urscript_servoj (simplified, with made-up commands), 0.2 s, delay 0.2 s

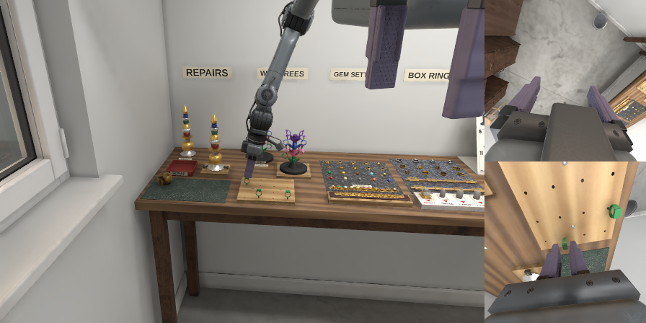R joints -24 64 -40 90 -10 -25 94, 183 -477 53, 20 -7 -98, 35 94 1, 21. L joints 16 123 -14 133 -70 25 129, 292 448 562, 0 0 -100, 0 -100 0, 94. Torso joints 758. Base. Camera 514 715 628, -23 -89 -39, -97 25 -1
right: servoj([-0.4256, 1.1209, -0.6957, 1.5790, -0.1803, -0.4329, 1.6372])
right: rq_move(199)
left: servoj([0.2777, 2.1418, -0.2519, 2.3255, -1.2233, 0.4363, 2.2487])
left: rq_move(0)
set_torso([0.758])
set_base([0.000, 0.000, 0.0000])

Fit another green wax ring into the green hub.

right: servoj([-0.4063, 1.0891, -0.7022, 1.5348, -0.1798, -0.4174, 1.6131])
set_base([0.000, 0.000, -0.0002])
